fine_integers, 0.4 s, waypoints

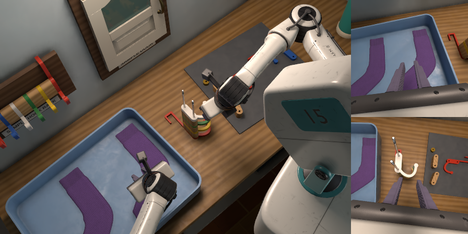R 437 -141 200, 32 -12 -94, -35 -94 0, 42. L 518 148 146, 55 -15 -82, -26 -97 0, 27. Base. Camera 98 384 1331, 33 -34 -88, -81 -59 -8
43736,-14083,19978,29853,-5402,5325,4198,51811,14850,14630,28992,-3837,9146,2709,0,0,0

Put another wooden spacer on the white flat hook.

41849,-27196,10462,28579,-8964,5038,4198,51804,14821,14643,29000,-3840,9149,2709,-15,0,0
